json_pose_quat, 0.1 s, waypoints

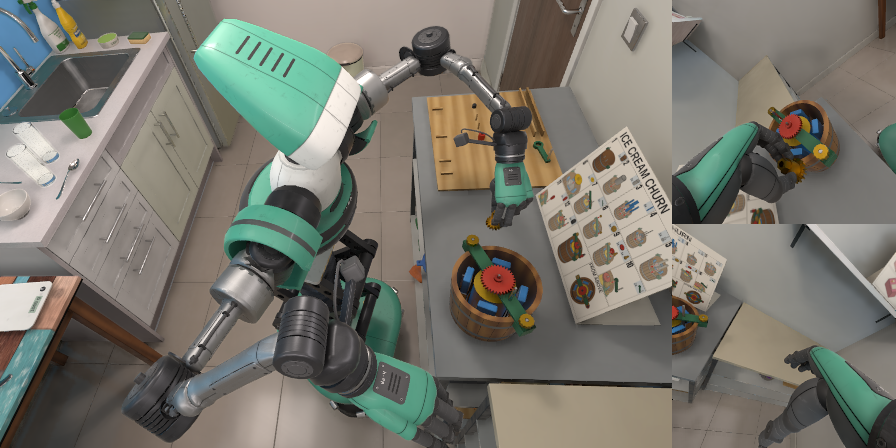R 348 -414 430, 0 0 -100, 100 -1 0, 96, tips 15 -12 123, 21 106 124, 4 106 125, -13 107 122, -28 104 102. L 455 84 237, 1 1 -100, -30 95 0, 15, tips 16 -30 124, 24 -60 125, 6 -59 125, -10 -43 56, -22 -42 51. Base. Camera 368 -540 1004, -29 53 -80, 94 32 -13
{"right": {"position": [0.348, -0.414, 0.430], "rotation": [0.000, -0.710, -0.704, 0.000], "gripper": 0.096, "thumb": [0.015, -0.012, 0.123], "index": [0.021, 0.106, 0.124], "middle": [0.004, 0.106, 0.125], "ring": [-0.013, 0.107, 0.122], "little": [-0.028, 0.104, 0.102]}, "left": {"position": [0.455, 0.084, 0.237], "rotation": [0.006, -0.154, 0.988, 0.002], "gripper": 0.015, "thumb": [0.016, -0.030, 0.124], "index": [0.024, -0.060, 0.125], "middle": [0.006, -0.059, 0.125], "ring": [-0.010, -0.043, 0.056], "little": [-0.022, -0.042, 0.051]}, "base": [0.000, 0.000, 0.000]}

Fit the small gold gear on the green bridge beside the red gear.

{"right": {"rotation": [0.000, -0.707, -0.707, 0.000]}, "left": {"position": [0.474, 0.027, 0.247], "rotation": [0.006, -0.035, 0.999, 0.001], "gripper": 0.000, "thumb": [0.016, -0.046, 0.119], "index": [0.023, -0.052, 0.122], "middle": [0.006, -0.053, 0.122], "little": [-0.021, -0.041, 0.052]}}
